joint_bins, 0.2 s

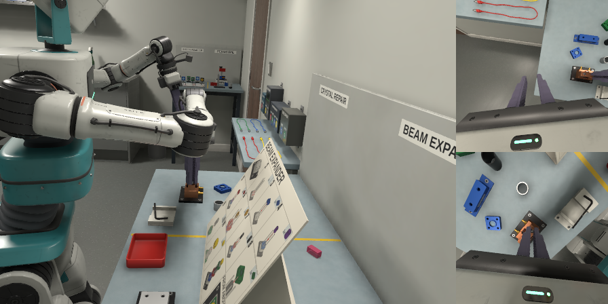R joints 79 2 -83 85 -102 95 155, 423 59 66, 0 0 -100, -96 -27 -1, 8. L joints 67 67 -42 121 -99 106 49, 437 330 213, 31 2 -95, 5 -100 0, 28. Torso joints 392. Base. Camera 208 -932 497, 30 90 -31, 95 -30 6

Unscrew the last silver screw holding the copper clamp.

131 128 125 128 131 125 69 0 128 128 128 128 128 128 128 55 128 128 128 128
